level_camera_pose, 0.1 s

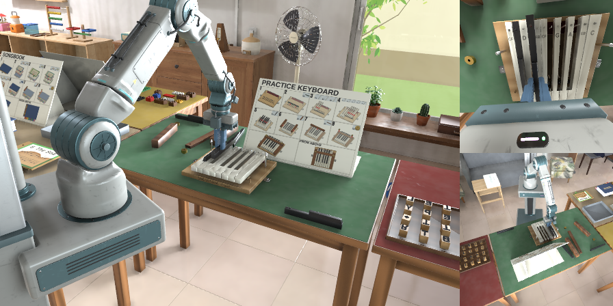R -23 559 1237, 0 100 -1, 89 0 -45, 10. Base. Camera 1431, 1 43 90, 100 -2 0
R494640559500600499589500455010 B500500500

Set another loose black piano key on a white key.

R494641559500600499590500455000
